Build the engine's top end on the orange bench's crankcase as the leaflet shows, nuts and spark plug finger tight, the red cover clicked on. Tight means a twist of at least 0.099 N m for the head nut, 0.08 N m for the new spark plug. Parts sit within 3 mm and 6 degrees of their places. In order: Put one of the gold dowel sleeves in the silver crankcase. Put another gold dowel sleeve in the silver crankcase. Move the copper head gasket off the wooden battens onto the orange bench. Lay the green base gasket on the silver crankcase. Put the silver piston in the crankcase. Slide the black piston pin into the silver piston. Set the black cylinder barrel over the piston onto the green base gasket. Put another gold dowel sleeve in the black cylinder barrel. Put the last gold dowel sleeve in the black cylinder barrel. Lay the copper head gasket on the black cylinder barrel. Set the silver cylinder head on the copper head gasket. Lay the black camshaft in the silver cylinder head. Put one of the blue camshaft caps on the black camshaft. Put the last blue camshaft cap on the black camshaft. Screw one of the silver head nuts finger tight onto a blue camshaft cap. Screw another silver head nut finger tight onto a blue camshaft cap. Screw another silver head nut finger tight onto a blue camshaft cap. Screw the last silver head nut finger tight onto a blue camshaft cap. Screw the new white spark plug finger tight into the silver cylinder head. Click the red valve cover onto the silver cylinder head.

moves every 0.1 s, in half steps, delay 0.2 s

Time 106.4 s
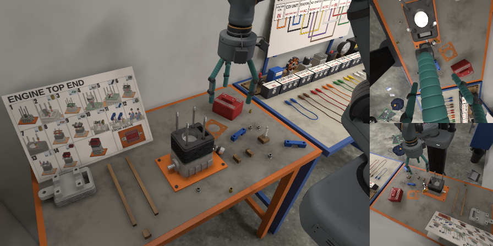C540 R538605410499600498413500549117e586515382

hold
hold
hold
hold
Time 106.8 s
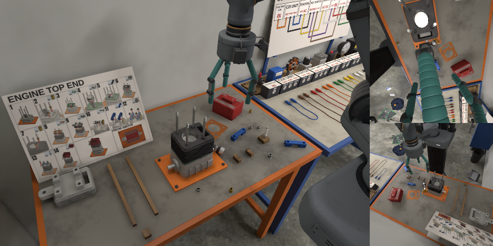C540 R538605410500600499413500549117e586515381

R508508512500500500460
R517516527500500500460
R534528549500500500460
R546538567500500500460
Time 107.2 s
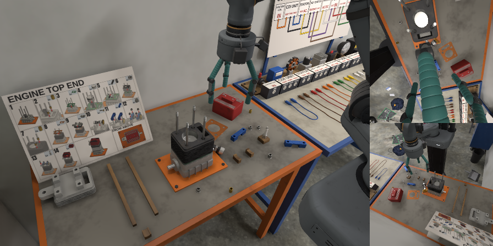C540 R538606411500600499413500549116e586515382

R553546576500500500460
R554548579502500501460
R553548580502500501460
R555546581502500501460
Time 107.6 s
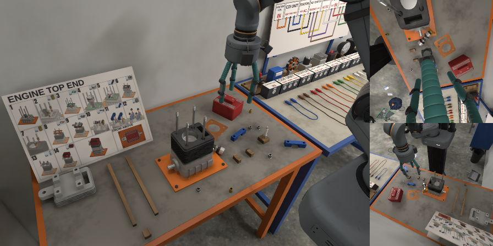C540 R548614424500600498412501548088e588518389

R555548581502500501460
R555548581502502501465
R555548581
R555548581503500499500
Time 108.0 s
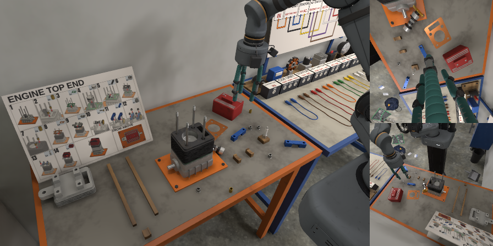C540 R560624441500600498412501548052e592524401

R555548581
R553548580
R549552574
R542560565
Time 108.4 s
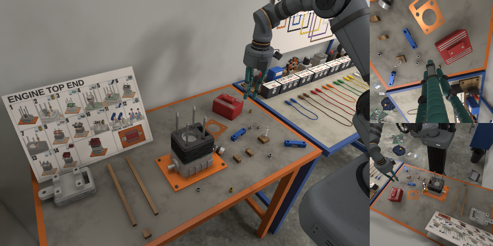C540 R572635458500600498413501549026e596534413

R527570544
R513576525
R504564510
R499544502
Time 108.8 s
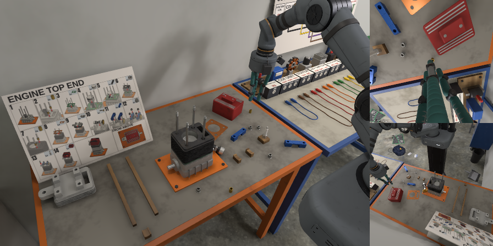C540 R581646471500600498413501549026e599547424

R498522499
hold
hold
hold
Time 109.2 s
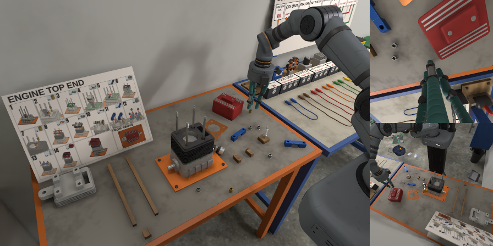C540 R582658473500600499413501549026e598553427

hold
R497504501
R497510503502500501500
R497512503
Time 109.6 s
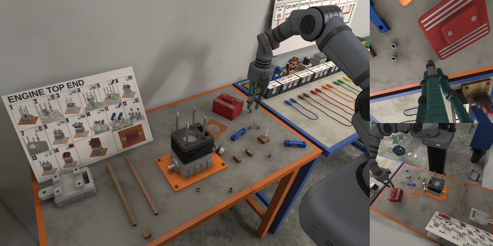C540 R582658473500600499413500549026e598553426

R497510501
R497510501
R497512501
R500512500
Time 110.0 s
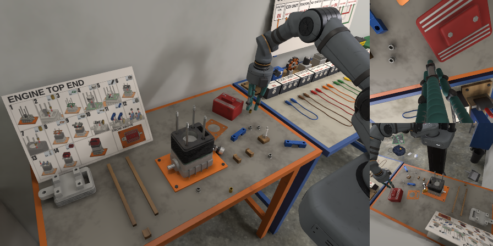C540 R581660473500600500413500549026e598554427

R500512500
R500512500
R500510500
R500506500
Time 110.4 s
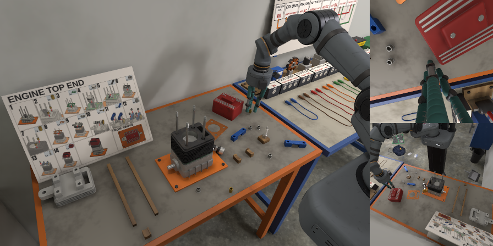C540 R581663473500600500413500549026e598556427

hold
hold
R500500500500500500474
hold
hold
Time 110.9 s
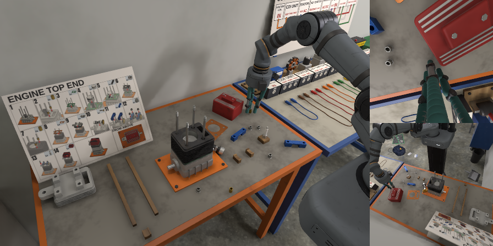C540 R581664473500600500413500549026e597557428

hold
hold
hold
hold
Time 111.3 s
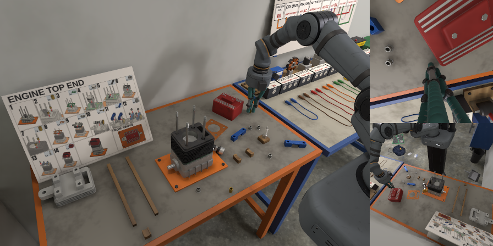C540 R581664473500600500413500549011e597557428

hold
hold
hold
R500484500
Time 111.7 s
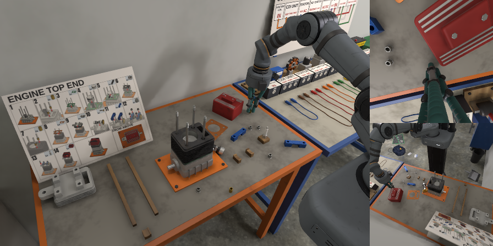C540 R581664473500600500413500549010e597557428

R500464500
R500438500
R497420497
R485414485
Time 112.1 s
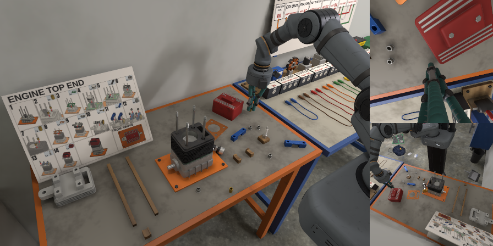C540 R581661474500600501413499549010e598554427

R472420469e495450465
R455434451
R443444440
R434450434
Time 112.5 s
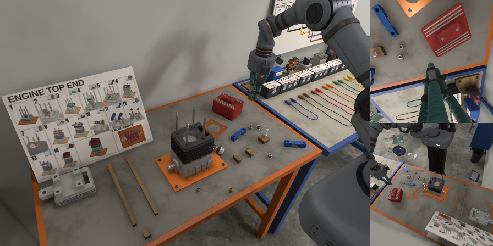C540 R578643471500600501413499549010e598543421

R433452431
R433454431498500499500
R433454431
R433452431
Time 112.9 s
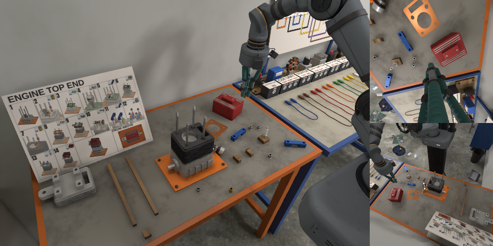C540 R567633459500600501413499549010e592533411

R433452431
R433452431
R435454432
R434454434
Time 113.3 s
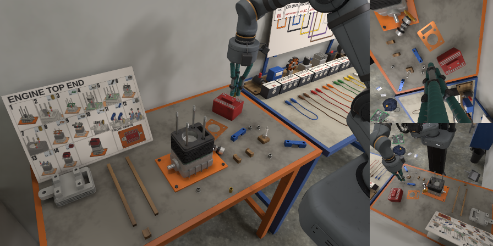C540 R552623444500600501413499549010e586525400

R432452433
R432452433501500498500
R433454431
R435456432
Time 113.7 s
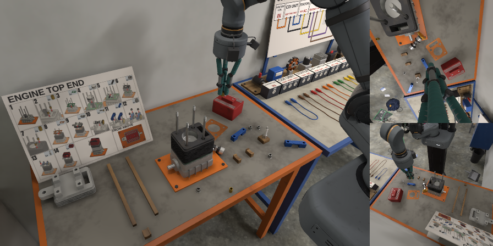C540 R536611428500600501413500549010e579521391

R434460434
R437476437
R442496441
R456512456
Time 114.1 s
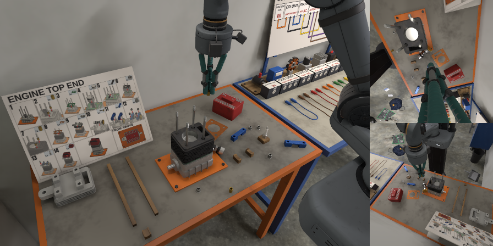C540 R521601413501600501413500549010e571519383

R473516471
R488510486
hold
R500500500
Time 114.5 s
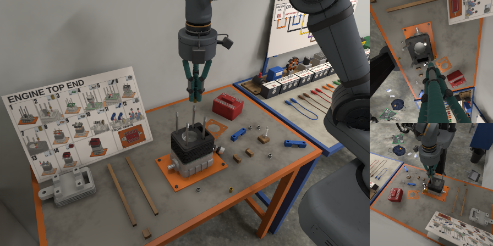C540 R511602404501600501413500549010e564520379

hold
hold
hold
R501502503
R501506503498500499500
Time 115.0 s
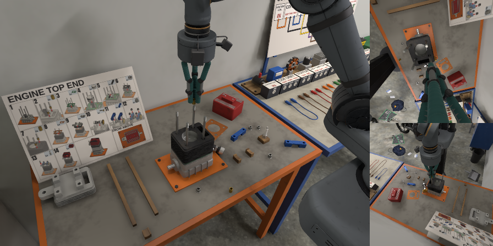C540 R511603403501600501413500549010e563520379

R501508503
R501510503
R502510501
R500510500
